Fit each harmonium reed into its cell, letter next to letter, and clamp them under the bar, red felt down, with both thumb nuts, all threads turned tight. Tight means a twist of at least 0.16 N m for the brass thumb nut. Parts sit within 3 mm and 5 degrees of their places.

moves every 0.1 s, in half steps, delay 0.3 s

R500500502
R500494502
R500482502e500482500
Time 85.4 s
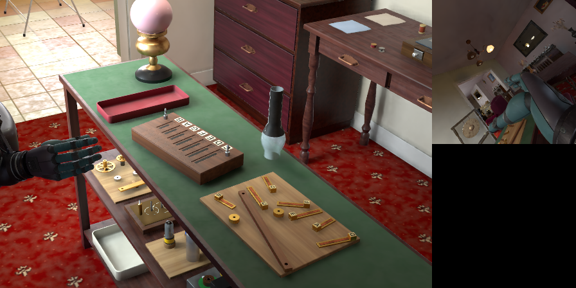C531 R440668528590487541533460414096t515488623i521606624m504606625r487607622l472604602e387610495

R500464502e500464500
R500446500e498446502
R500434500e495432506
R498436500e498434504
R498438502e500438502
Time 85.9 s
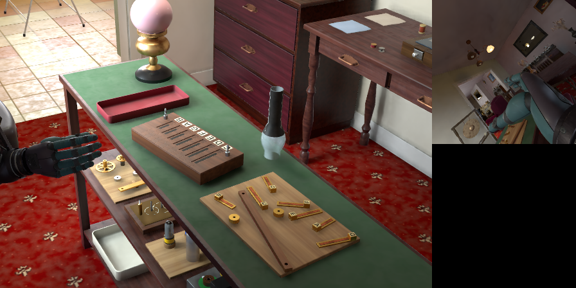C531 R440666528590487541533461414096t515488623i521606624m504606625r487607622l472604602e386607495

R500444502e500446500
R500452502e502454496
R500468502e505472492
Re505488492
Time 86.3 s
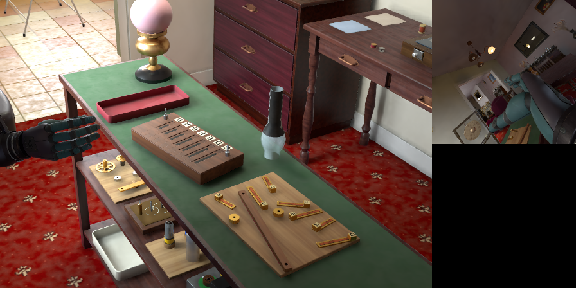C531 R440655528590487541533461414096t515488623i521606624m504606625r487607622l472604602e386596496

hold
hold
hold
hold
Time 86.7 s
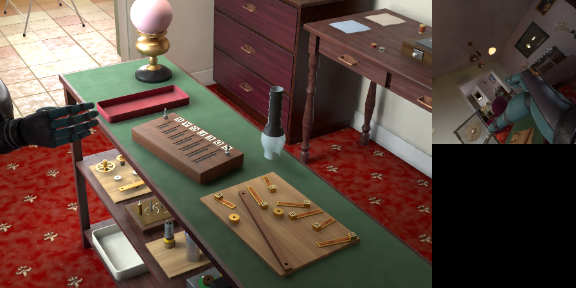C531 R440649528590487541533461414096t515488623i521606624m504606625r487607622l472604602e386590495

B504494500
R500498502 B510484500
B517472500
B523462500
B528454500
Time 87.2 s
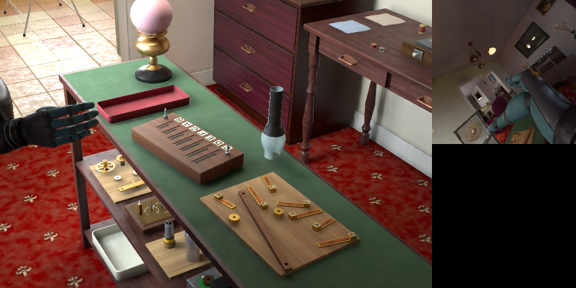C531 R441648528590487541533460414096t515488623i521606624m504606625r487607622l472604602e389590493

B531448500
B533446500
B533446500
B531449500
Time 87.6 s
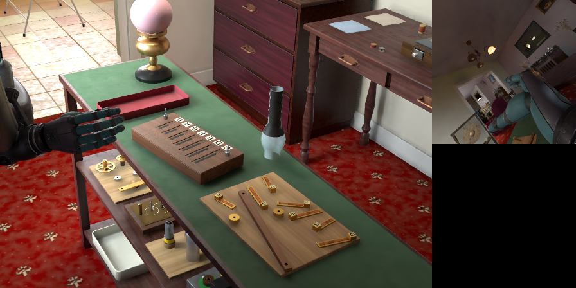C531 R459648519590487541533460414096t515488623i521606624m504606625r487607622l472604602e409590484

B527454500
B523462499
B517472499
B511483500
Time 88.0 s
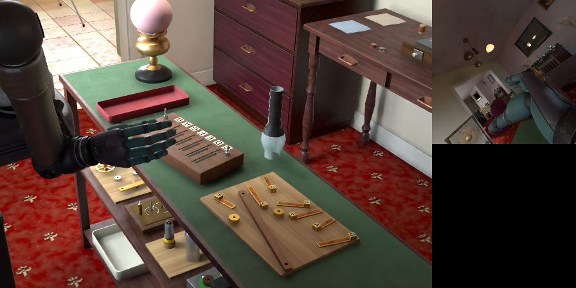C531 R481648509590487541533461414096t515488623i521606624m504606625r487607622l472604602e428590476

B504493501
hold
hold
hold
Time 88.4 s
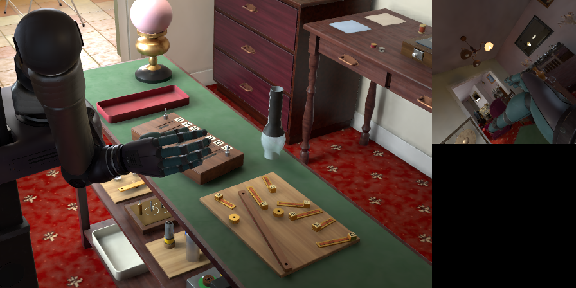C531 R496648503590487541533461414096t515488623i521606624m504606625r487607622l472604602e442590469

hold
hold
hold
hold
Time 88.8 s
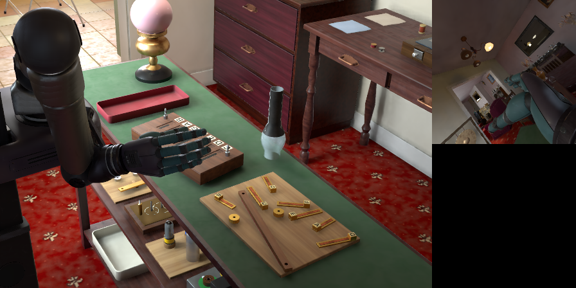C531 R495648503590487541533461414096t515488623i521606624m504606625r487607622l472604602e442590470

hold
Ri499500500m500491500r500498500
Ri497500500m500470494r500475500l501490505
Ri495500500m501447474r501445484l504460505
Ri495500500m502448453r502440459l507437484
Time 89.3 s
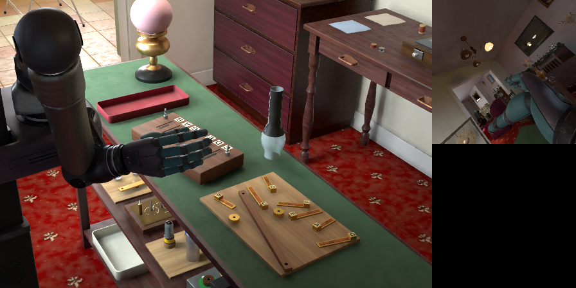C531 R495648503590487541533461414096t515488623i521606624m504606625r487607622l472604602e442590469

Rm502468456r503460446l506447458
Rr501486460l503474456
Rr501498482l501496471
hold
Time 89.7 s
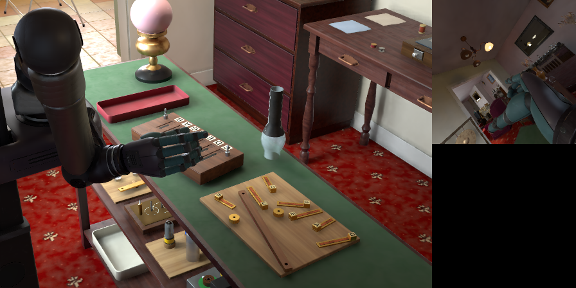C531 R495648503590487541533461414074t515488623i516605624m505548591r489546595l477552600e442590469

Rr500500498
Rt500503501i500494501r500500499l500500498
R502500502500494504500t500512502i500483502
R508502505499486510500t500511501i500483501
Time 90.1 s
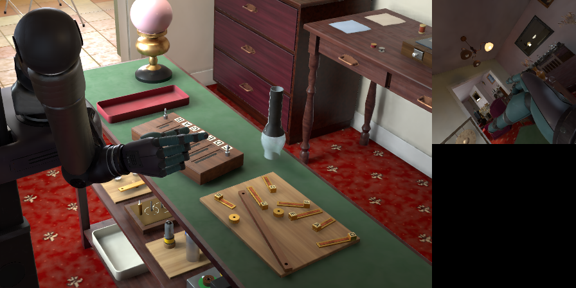C531 R495648503590487541533461414072t515488623i515605624m506543575r490540567l479539562e442590469

R513504507498476518500t500513500i500486500
R519506512498468524500t500509500i500489500
R524508517495460530500t500511500i500487500
R530510519492454537500t500513500i500488500e515412584
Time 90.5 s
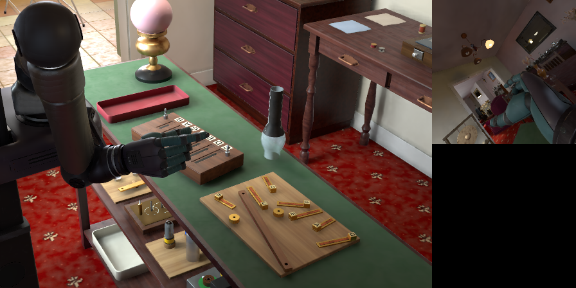C531 R496649504588491547541462417051t515500625i515587625m506543575r490540566l478539560e442585472

R536512522490452541500t500511500i500488500e530412600
R540514524487452545500t500510500i500489500e532420604
R543516529485456547500t500509500i500495500
R545518529481458548500t500510500i500495500
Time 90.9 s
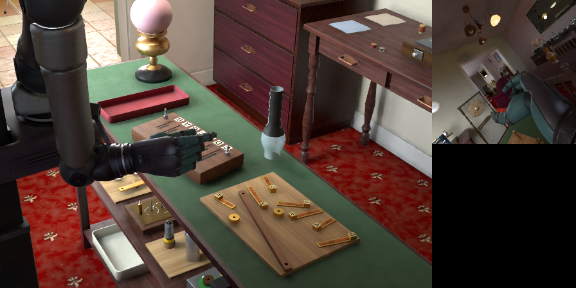C531 R500651507576506565563468429032t515512625i515575625m506543575r490540566l478539560e442575480

R547520533479462550500t500505500
R549522535475464552500t501512497i502484496m500500498r500500499l501501498
R552526540471468551500t500503499i500498499m500500499r500501500l500501500
R556528542467472551500t501515496i502487496m500500498r500500499l500501499
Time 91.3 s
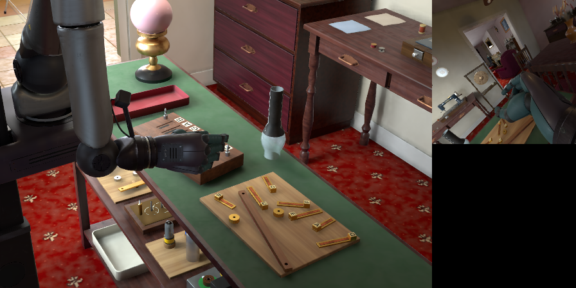C531 R507656513547533582588486455016t515524625i515566626m506543575r490540566l478539560e447561501

R558532546463476550500t499497501i498508502m500500501r500500501l500500501
R559536548461480550500t500502500i500499500r500499500
R561540552457486548500t499494502i498509502r500500501
R565544555453492545500i499505501
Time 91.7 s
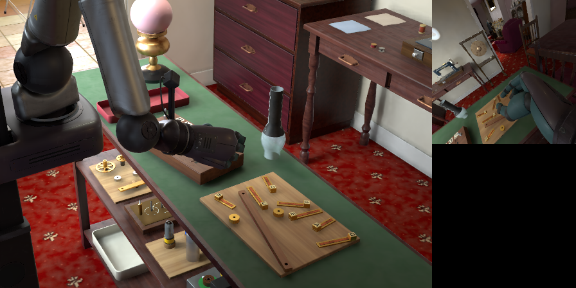C531 R515662520518558579596508472000t516534622i517556623m506543573r490540565l478540559e449555514

R567548557449496543500
R568552559447502543500
R568558559446506539500e569524610
R570562561446512537500e577540629
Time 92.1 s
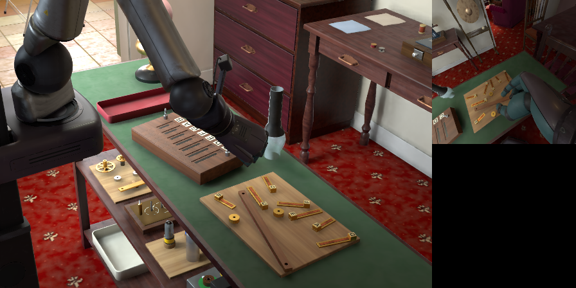C531 R525670528494578562593528474010t515529624i515564625m506543574r490540566l479539560e454554527

R568568563444516532500e579558649
R566572563443520530500e580582677
R562578561443524526500
R560582558441528524500
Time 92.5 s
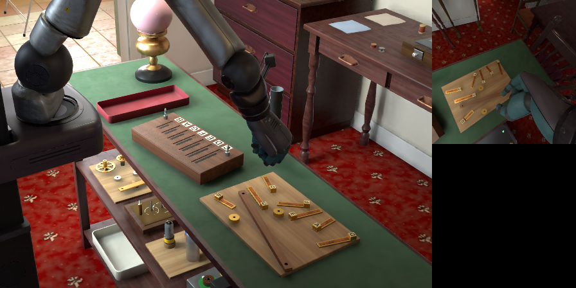C531 R535680536478589540585537462011t515528624i515565625m506543574r490540566l479539560e463557541

R557588554441530522500
R553592552444532520500
R548600545444534518500
R542606541446536515500
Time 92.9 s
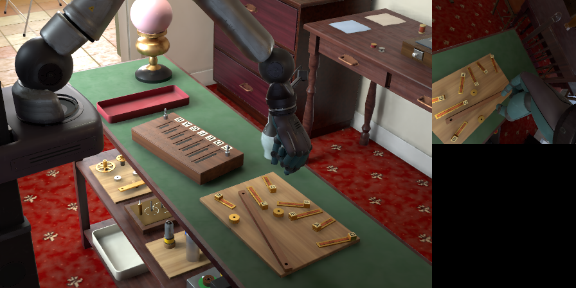C531 R546693546467594513572534439011t515528624i515565625m506543574r490540566l479539560e476574571

R531606531450536513500
R522600524457532512500
R513584513465526508500
R505566507473520505500
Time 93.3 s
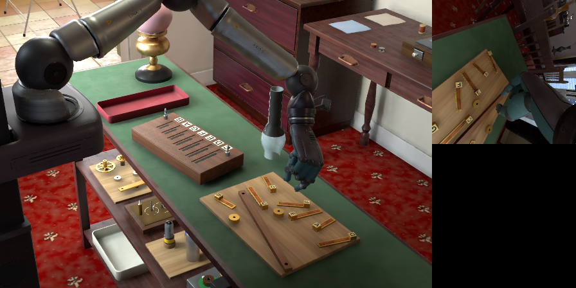C531 R554710553457590490555517418011t515528624i515565625m506543574r490540566l479539560e484606593

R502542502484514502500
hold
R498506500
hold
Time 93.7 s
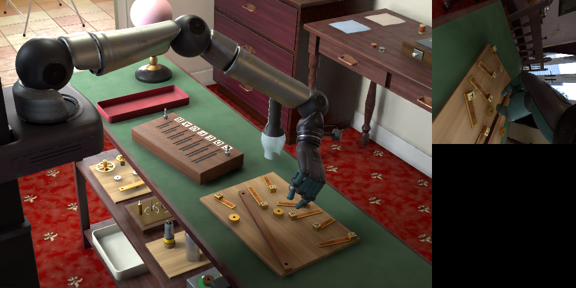C531 R556725555451584479540501408011t515528624i515565625m506543574r490540566l479539560e490636591

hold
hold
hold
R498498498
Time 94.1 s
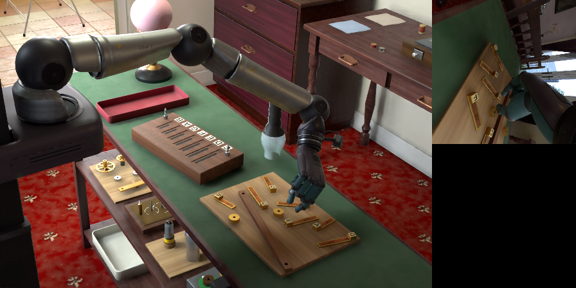C531 R556726555450584479539500408011t515528624i515565625m506543574r490540566l479539560e490638590

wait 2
R490492483
R483488466
R478494458500498500500
R482502462
R487506474
hold
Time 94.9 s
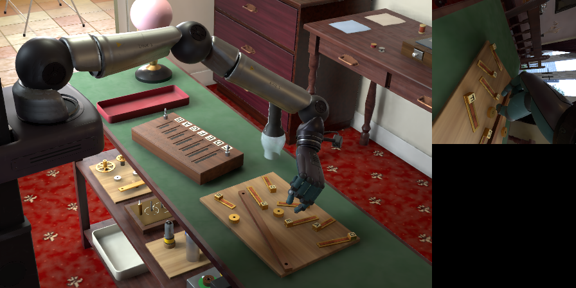C531 R554725552450584479539500408011t515528624i515565625m506543574r490540566l479539560e490635591

hold
hold
R498514498
R498526496500500502500
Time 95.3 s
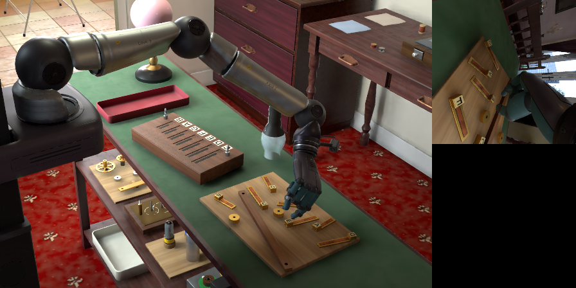C531 R553725548450584478540500408011t515528624i515565625m506543574r490540566l479539560e489634592

R498534496
R498530498
R498524498
R498516500
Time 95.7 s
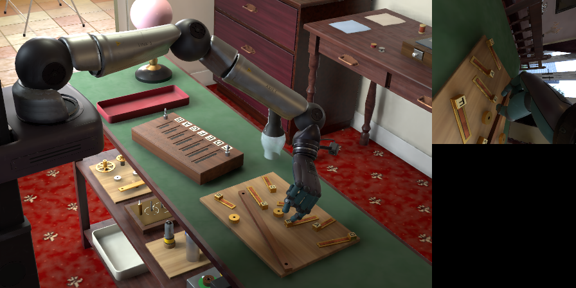C531 R552729548450584478540500408011t515528624i515565625m506543574r490540566l479539560e490637590

hold
hold
hold
R498500498t500505500i500496500
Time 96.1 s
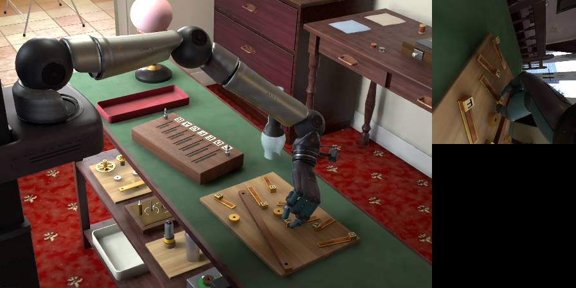C531 R552732548449583478540500408011t515528624i515565625m506543574r490540566l479539560e490640589

hold
Ri500495500
Rt500504500i501495500
Rt500502499i500498499
R498496500t501508497i501492497m500500498r500500498l500500498
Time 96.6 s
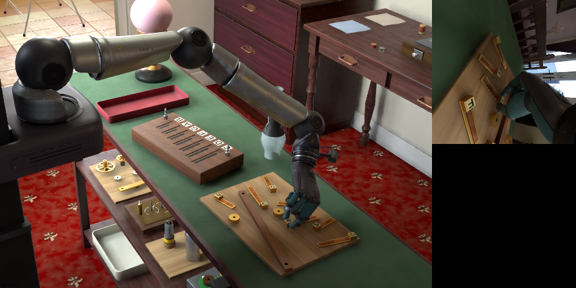C531 R552733547450584478540500408006t515532624i515562625m506543574r490540566l479539560e490640589

R498478500t501514495i502486495m500500497r500500497
R498454502500498500500t502516494i503484494l501500497
R491436513500486498500m500500497r500500497
R481430528500470498500m500500497r500500497l501501497
R469438545502452498500t501515495m500500497
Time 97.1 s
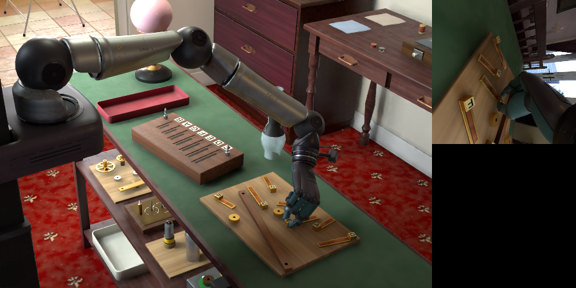C531 R552731548450584478540500408003t515534624i516559625m506544572r490540564l478539558e490637590

R462450554500442498500m500500497r500500497l500500498
R458462558500436498500m500500497r500500497l500500498
R458470560500434498500
R458474558502434500500t502515495m500500497r500501497l500501498
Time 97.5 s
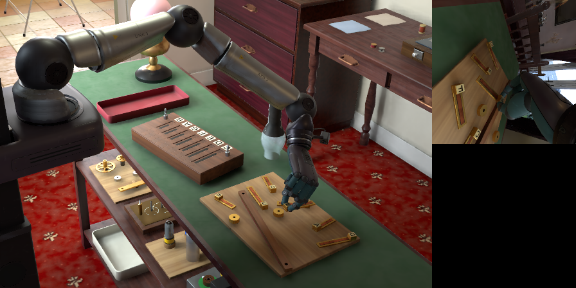C531 R550720552455584470556500417003t515534623i516559625m506544569r490540561l479540555e480624603

R458478558502434500500
R458482556502434500500
R458484556502434498500m500501498r499501499l500501499
R458486556502436498500
